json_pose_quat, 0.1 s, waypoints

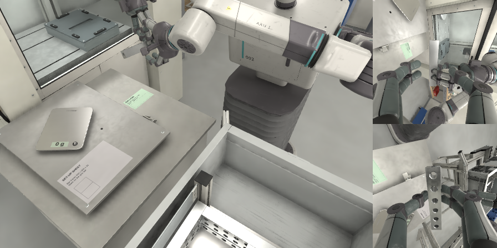R 443 -310 1087, 14 49 -86, 20 84 50, 19, tips 0 -18 145, 12 18 146, -12 18 146. L 502 -255 1119, -22 -83 -51, -13 -49 86, 54, tips 0 36 145, 12 -35 146, -12 -35 147. Camera 1008 244 1529, -56 -40 -73, -58 81 0
{"right": {"position": [0.443, -0.310, 1.087], "rotation": [0.041, 0.116, 0.958, 0.258], "gripper": 0.019, "thumb": [0.000, -0.018, 0.145], "index": [0.012, 0.018, 0.146], "middle": [-0.012, 0.018, 0.146]}, "left": {"position": [0.502, -0.255, 1.119], "rotation": [0.493, 0.860, -0.113, -0.066], "gripper": 0.054, "thumb": [0.000, 0.036, 0.145], "index": [0.012, -0.035, 0.146], "middle": [-0.012, -0.035, 0.147]}}

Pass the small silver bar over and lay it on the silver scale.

{"right": {"position": [0.522, -0.406, 1.017], "rotation": [0.028, 0.076, 0.983, 0.167], "gripper": 0.005, "thumb": [0.000, 0.006, 0.133], "index": [0.012, -0.001, 0.138], "middle": [-0.012, -0.001, 0.138]}, "left": {"position": [0.521, -0.184, 1.162], "rotation": [0.494, 0.859, -0.116, -0.067], "gripper": 0.060, "thumb": [0.000, 0.039, 0.145], "index": [0.012, -0.037, 0.146], "middle": [-0.012, -0.037, 0.146]}}
